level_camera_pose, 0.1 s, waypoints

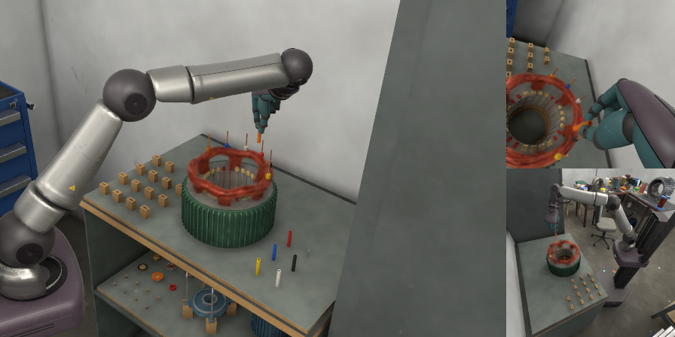R 64 633 1193, -1 100 3, -34 -4 94, 0, tips 15 37 124, 16 56 125, 6 45 64, -10 41 58, -22 42 52. Base. Camera 951, 4 54 84, 100 -7 0
R516658548499600503466496594000t500500500i500500500m500500500r500500500l500500500 B500500500

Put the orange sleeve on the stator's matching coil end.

R506657556498600504459495591000t501507498i501494498m500499500 B500501500
